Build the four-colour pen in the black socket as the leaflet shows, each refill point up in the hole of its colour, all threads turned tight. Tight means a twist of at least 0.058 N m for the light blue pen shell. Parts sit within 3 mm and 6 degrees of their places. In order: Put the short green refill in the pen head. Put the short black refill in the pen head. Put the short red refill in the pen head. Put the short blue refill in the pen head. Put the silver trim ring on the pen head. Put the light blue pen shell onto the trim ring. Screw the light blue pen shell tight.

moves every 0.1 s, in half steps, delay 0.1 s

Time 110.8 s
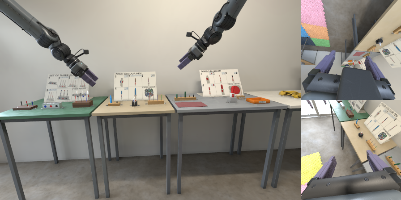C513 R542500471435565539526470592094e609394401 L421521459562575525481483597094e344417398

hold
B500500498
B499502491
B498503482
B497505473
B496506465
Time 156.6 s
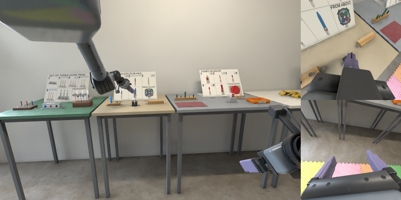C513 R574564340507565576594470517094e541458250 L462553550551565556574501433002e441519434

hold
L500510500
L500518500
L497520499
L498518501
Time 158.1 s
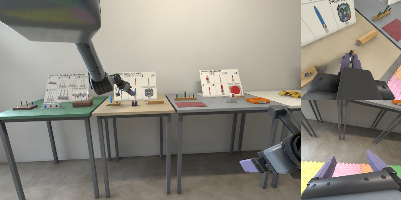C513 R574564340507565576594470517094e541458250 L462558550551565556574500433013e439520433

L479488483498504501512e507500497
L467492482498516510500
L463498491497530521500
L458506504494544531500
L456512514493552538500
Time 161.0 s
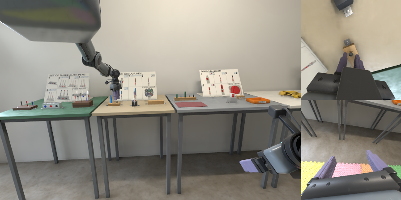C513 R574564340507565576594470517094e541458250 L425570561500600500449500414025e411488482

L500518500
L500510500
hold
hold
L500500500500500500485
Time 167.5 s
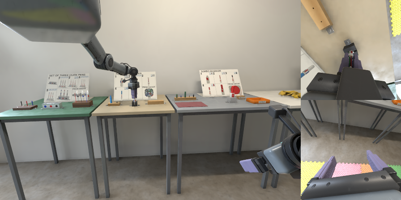C513 R574564340507565576594470517094e541458250 L464567552500600500447500415016e429492479

L500506500
L500512500
L500510500
L500506500500500500512
L500504500
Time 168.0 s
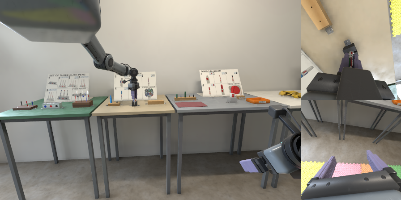C513 R574564340507565576594470517094e541458250 L464568552500600500447500415016e429492479

L500502500
hold
hold
hold
hold
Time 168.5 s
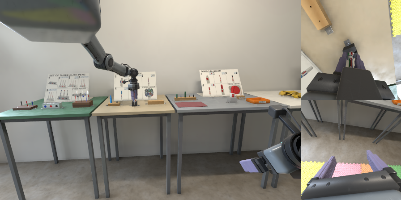C513 R574564340507565576594470517094e541458250 L464569552500600500447500415028e429492479

hold
L500486500
L500470500
L500450500
L502436499
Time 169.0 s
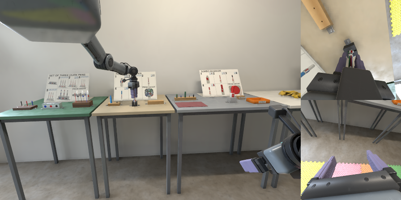C513 R574564340507565576594470517094e541458250 L464566552500600500447500415028e429492479

L502430499e522498496
L496432500e527496496
L465454505500496500500e513504494
L434478510498486501500e492512493
L419498511498462501500e479516492
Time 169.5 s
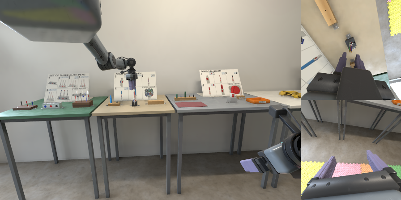C513 R574564341507565576594470517094e541458250 L459548553501600500450501413028e434492478

L419508511500440500500e469518490
L422512512500432500500e466518489
L422514512500430500500
L422516512501430502500
L422516512499430503500
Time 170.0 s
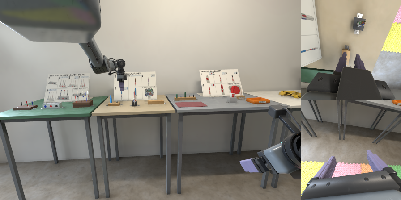C513 R574564340507565576594470517094e541458250 L437551556501600500506500400028e425497475

L424516513500430500500
L426516512500430500500
L433516509500434500500
L446520507501442502500
L463540506501464502500
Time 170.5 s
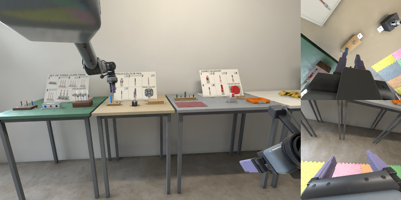C513 R574564340507565576594470517094e541458250 L417555560501600500566499425028e416499473

L478560504
L487564501
L496558500
L500544500
L503528501
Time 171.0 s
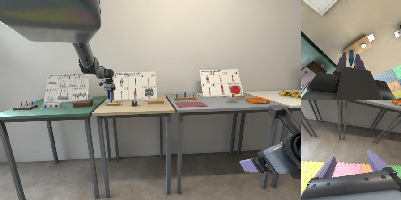C513 R574564340507565576594470517094e541458250 L412569560500600500574500433028e410497474

L503512501
L500502500
hold
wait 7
L502500499500500500481
hold
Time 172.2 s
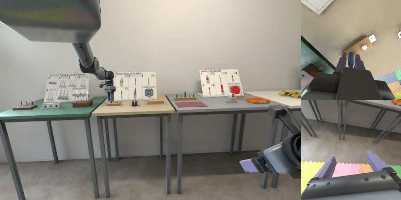C513 R574564340507565576594470517094e541458250 L412573560500600500574500432028e409497475

hold
hold
hold
hold
hold
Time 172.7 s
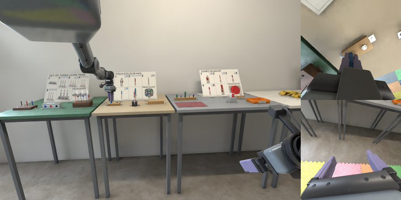C513 R574564340507565576594470517094e541458250 L412573560500600500574500432015e409497475

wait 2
L500500500500500500504e509510491
Le517518485
Le518518487
Le517514490
Le516510492
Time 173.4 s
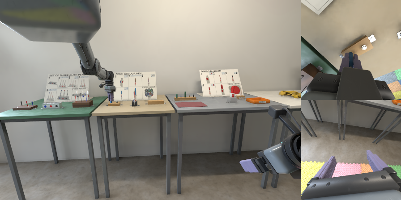C513 R574564340507565576594470517094e541458250 L412573560500600500574500432015e412500472

hold
L500492500e511506495
L498478501
L500462500
L502450499
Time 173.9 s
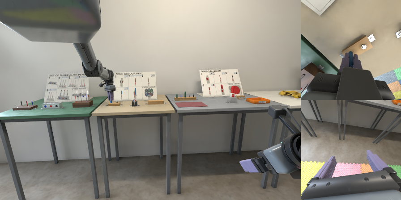C513 R574564340507565576594470517094e541458250 L412571560500600500574500432015e416502471

L522450501
L550454499
L569454497
L577452495
L580450496
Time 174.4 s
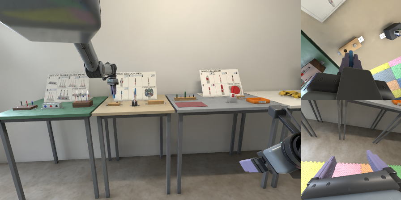C513 R574564340507565576594470517094e541458250 L422557560500600500574500432015e420504469

L583454495
L584458490
L586462487
L585468483
L500500500
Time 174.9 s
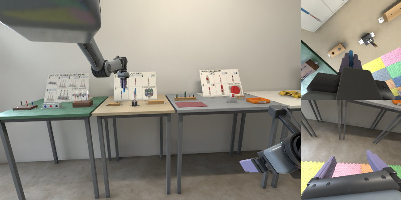C513 R574564340507565576594470517094e541458250 L445545557500600500574500432015e429503469

hold
hold
hold
hold
L500500500501502502500
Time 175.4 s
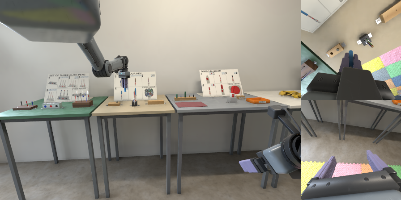C513 R574564340507565576594470517094e541458250 L445545557500600500574500432015e430503469

L504498498500510500500
L515494495500520500500
L530492493500534500500
L538490491500546500500
L542488490500552500500
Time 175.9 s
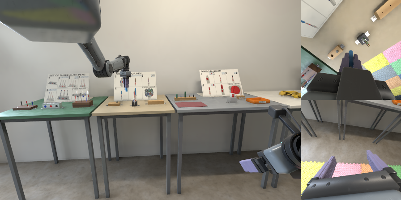C513 R574564340507565576594470517094e541458250 L449544556500600500562501421015e431503469

L545488488500552500500
L542492487500542500500
L541496488500530500500
L533500491500516500500
L523502494
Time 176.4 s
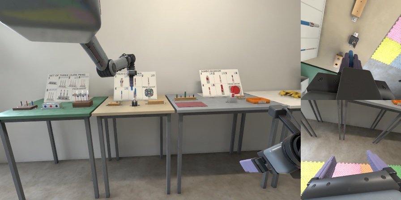C513 R574564340507565576594470517094e541458250 L460541553500600501524501403015e437502468

L512500497
L504500500499500498500
hold
hold
hold
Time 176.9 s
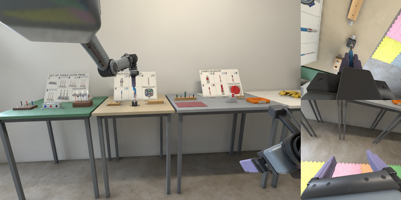C513 R574564340507565576594470517094e541458250 L464542553500600500522500402015e438502467

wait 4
L499510498
L499524498
L500540500
L500550500
L500548500501500502500
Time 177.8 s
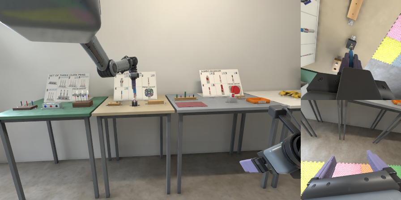C513 R574564340507565576594470517094e541458250 L464547552500600500522500402015e437503467

L500540500
L500528500
L500518500
hold
L500502500
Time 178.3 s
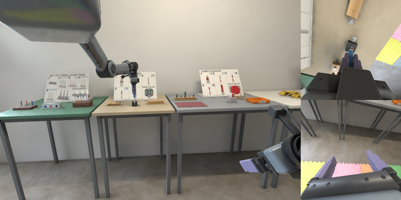C513 R574564340507565576594470517094e541458250 L464557552499600500522501402015e436503467

hold
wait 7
L502500499
L502502499
L500504500
L500504500
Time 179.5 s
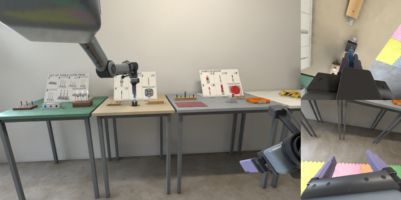C513 R574564340507565576594470517094e541458250 L464557552499600501522501402015e436503467

L500504500
L500506500
hold
L500502500
hold
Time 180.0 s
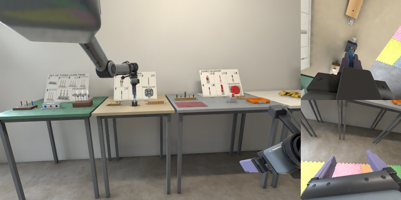C513 R574564340507565576594470517094e541458250 L464558552499600501522501402015e435503467

hold
hold
hold
hold
hold
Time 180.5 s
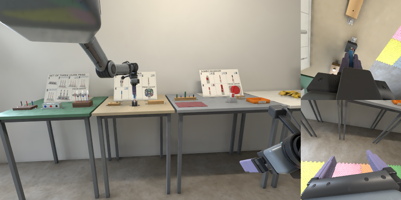C513 R574564340507565576594470517094e541458250 L464558552499600501522501402015e435504467

L500502500
L500504500500508500500
L498504501500546500500
L498502501500586500500
L500502500500604500500
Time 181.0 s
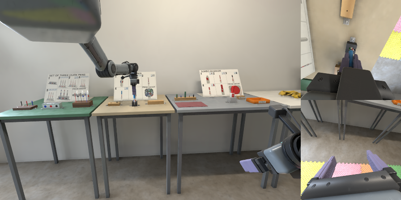C513 R574564340507565576594470517094e541458250 L464559552500600501498501400015e435503467

L500502500500608500500
L500502500500608500500
L500502500500608500500
L500502500500608500500
L500502500500606500500
